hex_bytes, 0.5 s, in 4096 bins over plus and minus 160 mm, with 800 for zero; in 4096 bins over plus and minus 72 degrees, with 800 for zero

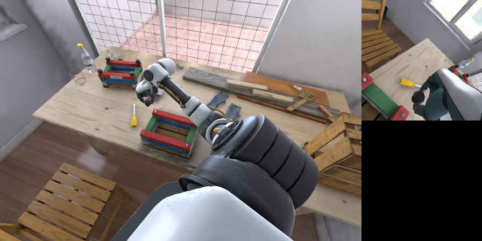R -169 589 545, 1 100 0, -99 1 17, 14, tips 15 26 124, 15 65 125, 7 45 63, -10 43 56, -22 42 51. Base. Head -51 54. Camera 793, 0 81 59, 100 0 0

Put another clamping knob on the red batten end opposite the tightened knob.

80E7298037F57FB4D8FFF800800800800800800800800800800800800800800800800800800800800
